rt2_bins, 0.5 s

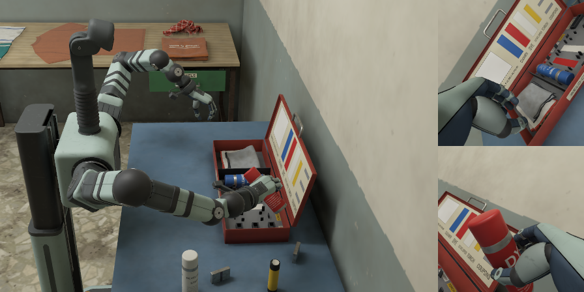R 577 -185 239, 29 65 -70, 77 28 57, 38, tips 12 13 105, 17 62 105, 3 64 105, -11 64 102. L 426 298 225, 9 -2 -100, -98 17 -9, 23, tips 13 -21 104, 18 -57 105, 3 -57 105, -11 -57 103. Base. Camera 316 -1406 1132, 8 85 -52, 100 -8 3

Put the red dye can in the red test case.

0 123 175 123 83 111 174 183 128 128 128 128 128 128 128 128 128 128 128 128 128 128 128 128 128 128 182 128 128 128 128 128 128 128 128 128 128 128 128 128 128 128
